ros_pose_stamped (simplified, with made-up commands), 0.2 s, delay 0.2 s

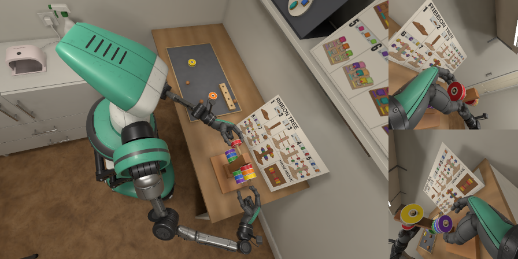R 466 -416 927, -2 100 4, 98 3 -20, 61, tips 15 9 124, 23 85 125, 6 85 125, -10 40 66, -22 39 59. L 462 -204 1030, 2 -100 5, -98 -1 21, 47, tips 15 -16 124, 24 -77 125, 6 -78 125, -10 -43 56, -22 -42 51. Base. Camera 100 -411 1783, 24 37 -90, 95 -30 13
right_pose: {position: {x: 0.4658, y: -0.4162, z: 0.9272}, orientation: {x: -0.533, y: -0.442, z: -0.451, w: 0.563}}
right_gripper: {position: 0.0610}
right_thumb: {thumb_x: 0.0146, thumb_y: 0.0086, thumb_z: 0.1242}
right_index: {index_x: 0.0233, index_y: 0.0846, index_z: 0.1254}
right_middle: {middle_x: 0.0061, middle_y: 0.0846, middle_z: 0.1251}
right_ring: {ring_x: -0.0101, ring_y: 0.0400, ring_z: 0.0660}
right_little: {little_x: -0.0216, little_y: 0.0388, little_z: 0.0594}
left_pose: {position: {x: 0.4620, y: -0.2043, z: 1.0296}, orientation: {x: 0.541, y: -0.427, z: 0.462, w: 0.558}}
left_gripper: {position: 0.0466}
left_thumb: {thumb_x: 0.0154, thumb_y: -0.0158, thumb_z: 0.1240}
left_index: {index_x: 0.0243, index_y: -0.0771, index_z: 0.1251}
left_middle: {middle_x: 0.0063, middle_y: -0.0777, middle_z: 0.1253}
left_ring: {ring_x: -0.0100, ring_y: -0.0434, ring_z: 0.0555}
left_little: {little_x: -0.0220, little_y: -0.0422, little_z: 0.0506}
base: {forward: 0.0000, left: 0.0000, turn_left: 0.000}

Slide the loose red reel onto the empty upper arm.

right_pose: {position: {x: 0.4659, y: -0.4163, z: 0.9272}, orientation: {x: -0.533, y: -0.442, z: -0.451, w: 0.563}}
right_gripper: {position: 0.0613}
right_thumb: {thumb_x: 0.0146, thumb_y: 0.0085, thumb_z: 0.1242}
right_index: {index_x: 0.0233, index_y: 0.0848, index_z: 0.1254}
right_middle: {middle_x: 0.0060, middle_y: 0.0844, middle_z: 0.1251}
right_ring: {ring_x: -0.0102, ring_y: 0.0400, ring_z: 0.0662}
right_little: {little_x: -0.0213, little_y: 0.0388, little_z: 0.0595}
left_pose: {position: {x: 0.4629, y: -0.2410, z: 1.0298}, orientation: {x: 0.537, y: -0.435, z: 0.456, w: 0.561}}
left_gripper: {position: 0.0318}
left_thumb: {thumb_x: 0.0163, thumb_y: -0.0293, thumb_z: 0.1221}
left_index: {index_x: 0.0236, index_y: -0.0707, index_z: 0.1243}
left_middle: {middle_x: 0.0062, middle_y: -0.0710, middle_z: 0.1233}
left_ring: {ring_x: -0.0102, ring_y: -0.0437, ring_z: 0.0554}
left_little: {little_x: -0.0216, little_y: -0.0422, little_z: 0.0505}
